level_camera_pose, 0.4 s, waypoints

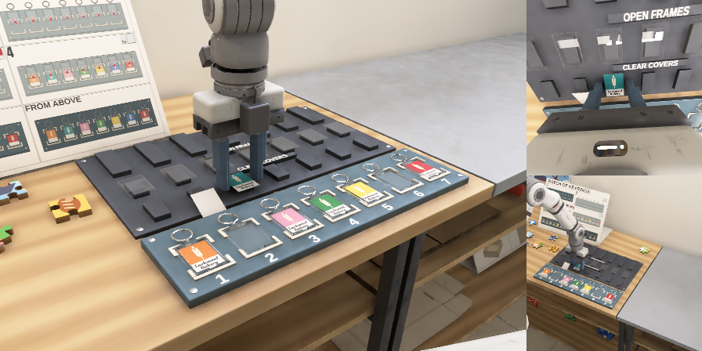R -25 306 570, 1 100 0, 81 0 58, 44. Camera 317, 1 47 88, 100 -2 0
R494576393501600500581500558044

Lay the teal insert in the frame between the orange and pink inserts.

R494577393501600500581500558033
